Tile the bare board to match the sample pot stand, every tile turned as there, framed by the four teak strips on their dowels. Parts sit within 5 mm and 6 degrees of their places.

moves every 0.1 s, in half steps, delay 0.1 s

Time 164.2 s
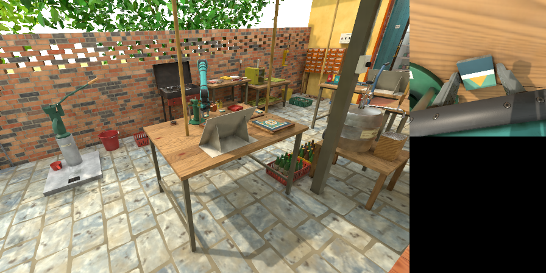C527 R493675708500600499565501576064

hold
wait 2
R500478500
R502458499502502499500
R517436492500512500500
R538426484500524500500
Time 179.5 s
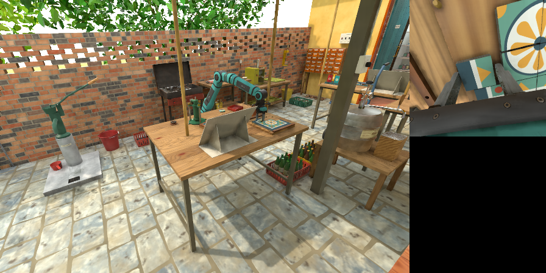C527 R618668649505600492551490414063

R502492493486500491500
R508496481
R510498477
R510496480
R504496489
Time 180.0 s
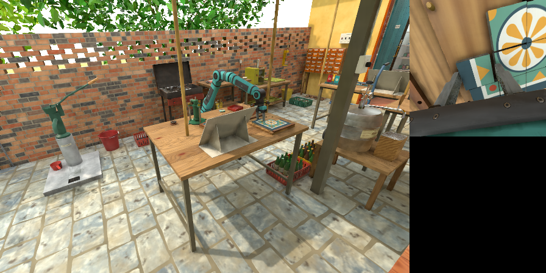C527 R620668646509599486550483415063

hold
hold
hold
R497480502
R496462508500498500500
R498450527500488500500
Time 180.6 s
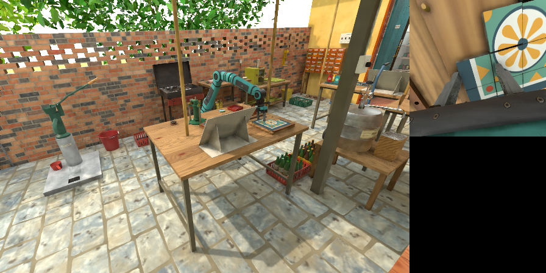C527 R621667645509599486550483415063

R498450554498476501500
R501450589498460504500
R501446619498448507505
R503442638497440510500
R503444645497438512500
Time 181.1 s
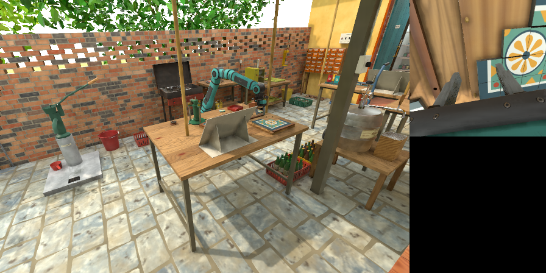C527 R621655662510599487570484431068

R505448644494438515500
R508454644490440517500
R512464643488442517500
R518480641483442518500
R530510630480440517500
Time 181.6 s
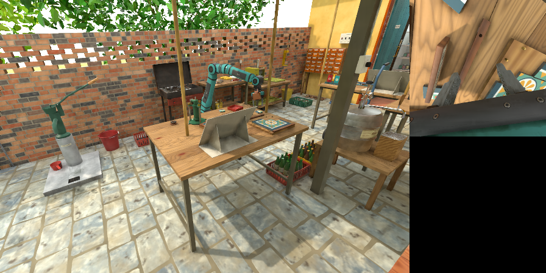C527 R622646694505598483595490471068

R540538615479438516500
R548564594481436512500
R549576576485440506500
R538568554490452503500
R526552535496466501500
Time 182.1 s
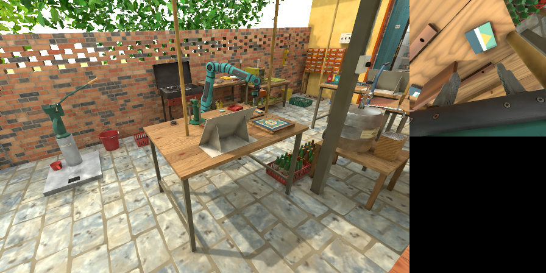C527 R632657716506595471598499518068

R513528518
R505512506502492499500
hold
hold
R497496500
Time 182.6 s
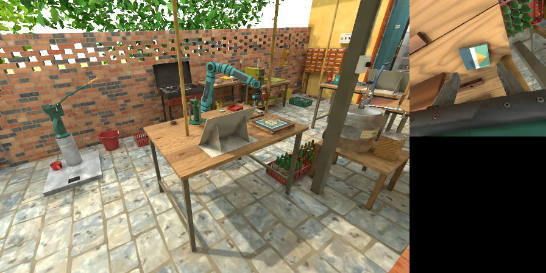C527 R634662719509595471596500529068

hold
hold
R497496500
hold
R496496501
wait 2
R497496500
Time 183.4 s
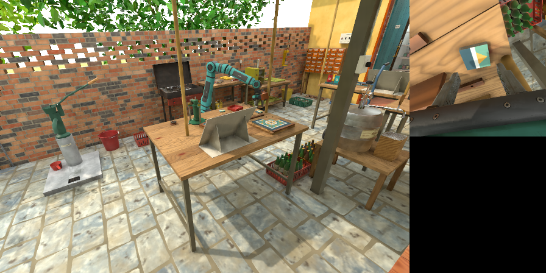C527 R634662719509595471596500529068

hold
R497510500
R497536500497502500500
R497554500
R497554500
R496542501
R496528501
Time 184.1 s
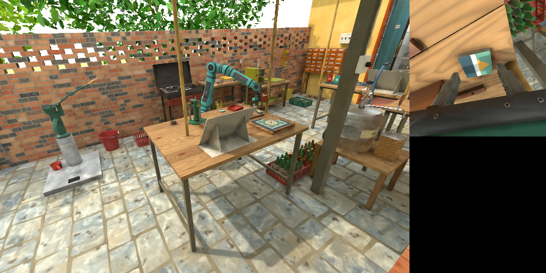C527 R634670719509595470596500528068

R498514501
hold
R498500501
R497498500500500500480
hold
